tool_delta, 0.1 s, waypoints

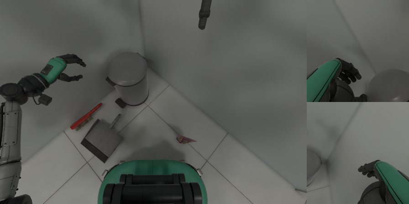R 108 195 322, 0 100 0, -1 0 100, 96, tips 15 -12 123, 21 106 124, 4 106 125, -13 107 122, -28 104 102. L -308 463 327, 37 82 43, -31 55 -78, 36, tips 15 -24 124, 21 -74 125, 4 -76 125, -12 -77 122, -27 -80 109. Camera 1008, 1 93 37, 100 -1 0

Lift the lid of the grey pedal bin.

R500500500 L495514529513496503510t500507501i500496500m500498500r500500500l500499500
